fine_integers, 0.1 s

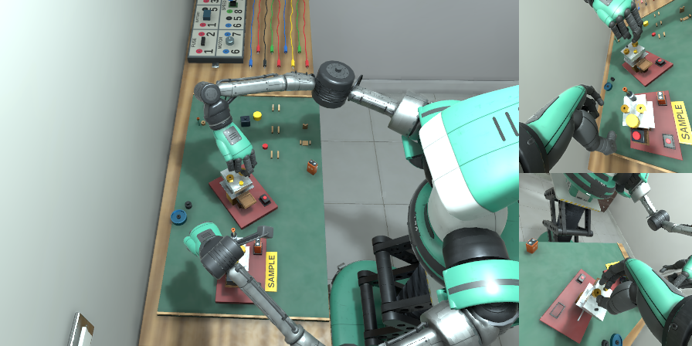R 554 -182 170, 1 0 -100, -65 76 0, 19, tips 15 29 124, 24 63 125, 6 63 125, -10 40 66, -22 39 59. L 605 76 183, 0 0 -100, -50 87 0, 38, tips 15 -10 114, 15 -83 115, 6 -43 74, -10 -41 66, -22 -39 60. Base. Camera 488 522 1157, 2 -57 -82, -100 -2 0
55351,-18189,17015,-10915,29400,-24,1888,1499,2948,12438,2380,6336,12497,599,6336,12510,-982,3989,6565,-2152,3949,5940,60540,7587,18295,-8092,30346,-28,3784,1534,-1031,11413,1511,-8286,11494,632,-4344,7419,-978,-4071,6625,-2152,-3879,5972,0,0,0

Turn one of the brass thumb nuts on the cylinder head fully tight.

55384,-18193,16422,-10903,29403,-26,2252,1499,2748,12438,2380,6536,12497,599,6536,12510,-986,3980,6563,-2131,3952,5948,60533,7574,18296,-8093,30345,-24,3792,1528,-1025,11412,1514,-8248,11500,634,-4360,7360,-981,-4077,6631,-2131,-3875,5974,5,0,-1
